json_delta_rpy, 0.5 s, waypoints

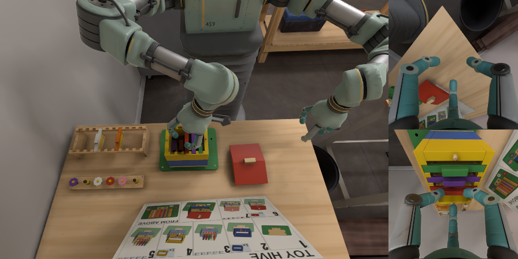R 526 -150 173, 5 -38 -93, 86 -45 23, 37, tips 0 -27 147, 25 16 147, -19 11 145. L 487 289 104, 0 0 -100, 21 98 0, 59, tips 0 38 146, 33 -19 147, -33 -19 147. Base. Camera 781 -106 705, -46 -1 -89, 3 100 -3

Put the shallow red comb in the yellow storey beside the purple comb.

{"right": {"position": {"x": 0.4, "y": 0.0, "z": -3.3}, "rotation": {"roll": -0.1, "pitch": 1.9, "yaw": 0.0}, "grip": 0.15, "thumb": {"thumb_x": 0.0, "thumb_y": 4.4, "thumb_z": -1.3}, "index": {"index_x": -5.0, "index_y": -6.2, "index_z": -1.9}, "middle": {"middle_x": -0.1, "middle_y": 0.2, "middle_z": 0.1}}, "left": {"position": {"x": 0.1, "y": 0.1, "z": -0.1}, "rotation": {"roll": 0.1, "pitch": 0.0, "yaw": 0.0}, "thumb": {"thumb_x": 0.0, "thumb_y": 0.3, "thumb_z": 0.1}, "index": {"index_x": 0.5, "index_y": -0.3, "index_z": -0.2}, "middle": {"middle_x": 0.0, "middle_y": -0.2, "middle_z": -0.2}}, "base": {"forward": 0.1, "left": -0.2, "turn_left": 0.0}}
